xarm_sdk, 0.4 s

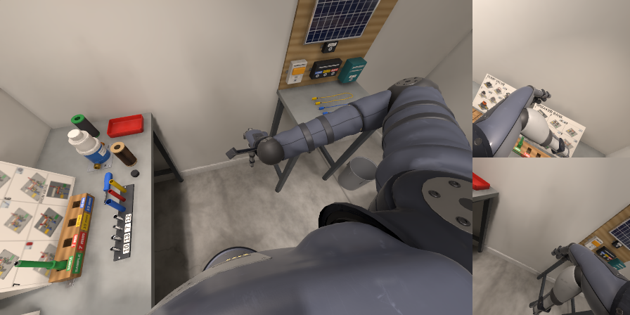R 461 -223 1051, 15 0 -99, 96 -24 15, 96, tips 15 -12 123, 21 106 124, 4 106 125, -13 107 122, -28 105 102. L 398 404 1463, 74 40 -54, 48 -88 0, 96, tips 15 12 123, 21 -106 124, 4 -106 125, -13 -107 122, -28 -104 102. Base. Head -22 57. Camera 115 -26 1614, 50 -21 -84, -38 -92 0
right.set_servo_cartesian([461.2, -222.9, 1051.1, 171.4, -1.9, 76.5])
right.set_gripper_position(850)
right.move_thumb(15.5, -12.0, 123.0)
right.move_index(21.3, 105.8, 124.0)
right.move_middle(3.8, 106.0, 125.5)
right.move_ring(-12.9, 106.6, 121.6)
right.move_little(-27.8, 104.6, 102.1)
left.set_servo_cartesian([398.4, 403.9, 1463.3, -179.9, -57.3, 28.6])
left.set_gripper_position(850)
left.move_thumb(15.1, 12.0, 123.1)
left.move_index(21.1, -105.7, 124.2)
left.move_middle(4.0, -106.2, 125.3)
left.move_ring(-12.5, -106.9, 121.5)
left.move_little(-28.1, -104.4, 102.2)
base.move(0.0, 0.0, 0.0)
head.move(-22.3, 57.3)

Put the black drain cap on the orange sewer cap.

right.move_thumb(15.4, -12.4, 123.3)
right.move_middle(3.7, 106.0, 125.5)
right.move_ring(-12.9, 106.6, 121.7)
right.move_little(-27.7, 104.7, 102.3)
left.set_servo_cartesian([398.4, 403.9, 1463.3, -179.9, -57.2, 28.5])
base.move(0.0, 0.0, 2.6)
head.move(-22.2, 57.2)
